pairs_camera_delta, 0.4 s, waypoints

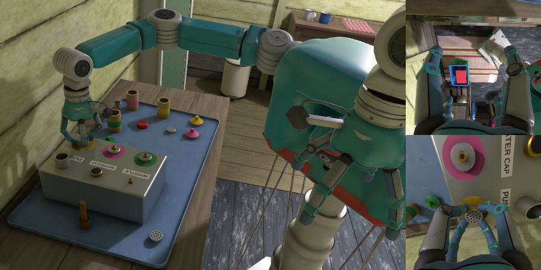R -324 8 900, -10 82 57, -92 15 -36, 26, tips 0 -18 123, 20 0 123, 0 21 123, -20 0 123. L 185 80 446, -11 81 57, -61 -51 61, 126, tips 0 73 123, 73 0 123, 0 -73 123, -73 0 123. Base. Camera 679, 12 -82 -57

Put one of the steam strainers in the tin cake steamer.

R: position x=+0 y=-1 z=-1 grip=+5 thumb thumb_x=+0 thumb_y=-4 thumb_z=+1 index index_x=+4 index_y=+0 index_z=+0 middle middle_x=+0 middle_y=+3 middle_z=+0 ring ring_x=-3 ring_y=+0 ring_z=+0 | L: position x=+0 y=+0 z=+0 | base forward=+0 left=+0 turn_left=+0.0
